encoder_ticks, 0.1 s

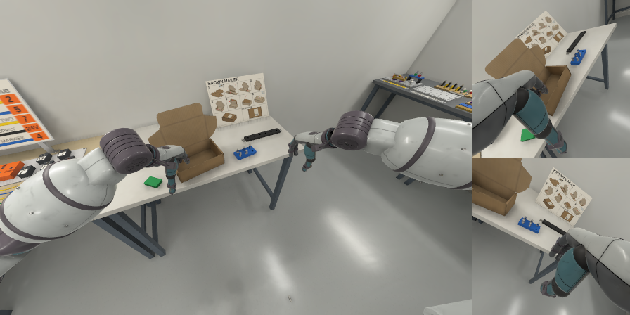R joints 80 78 -70 127 54 -59 46, 602 -328 1006, 0 0 -100, 98 17 0, 67, tips 22 14 153, 30 101 155, 6 102 155. L joints 55 50 -40 132 42 -86 44, 582 156 1009, 0 -1 -100, -96 27 0, 85, tips 21 14 152, 22 -130 153, 8 -55 93. Torso joints 508. Base. Head -7 45. Camera 176 -11 1481, 70 -8 -71, -12 -99 0
2957,2932,1246,3489,2658,1381,2577,67,22,14,153,30,101,155,6,102,155,2677,2618,1590,3554,2522,1068,2543,85,21,14,152,22,-130,153,8,-55,93,508,0,0,2048,1969,2560

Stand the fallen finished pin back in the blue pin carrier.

2957,2931,1246,3489,2658,1381,2577,67,22,14,153,30,102,155,6,102,155,2677,2619,1590,3554,2522,1069,2543,85,21,14,152,22,-129,153,8,-55,93,508,-9,-3,1985,1970,2560
